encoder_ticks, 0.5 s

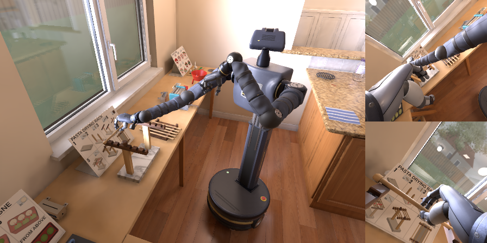R joints 63 13 -23 30 -37 -61 76, 784 -460 261, 25 -43 -87, 45 -74 50, 8, tips 15 32 124, 24 55 125, 6 55 125, -10 43 56, -22 42 51. L joints 90 12 -52 109 85 -93 25, 393 -71 533, 0 0 -100, -36 93 0, 45, tips 15 -17 124, 24 -77 125, 6 -77 125, -10 -40 66, -21 -39 59. Torso joints 809. Base. Camera 1200 636 1059, -54 -63 -56, -76 65 0
2761,2201,1783,2385,1629,1354,2915,8,15,32,124,24,55,125,6,55,125,-10,43,56,-22,42,51,3072,2187,1459,3283,3017,987,2338,45,15,-17,124,24,-77,125,6,-77,125,-10,-40,66,-21,-39,59,809,0,0,2048

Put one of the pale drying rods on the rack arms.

2785,2188,1772,2325,1616,1368,2920,0,14,40,122,23,52,124,6,51,123,-10,42,56,-21,41,52,3072,2187,1459,3282,3017,987,2337,46,15,-16,124,24,-77,126,6,-77,125,-10,-40,66,-21,-39,59,809,0,0,2048
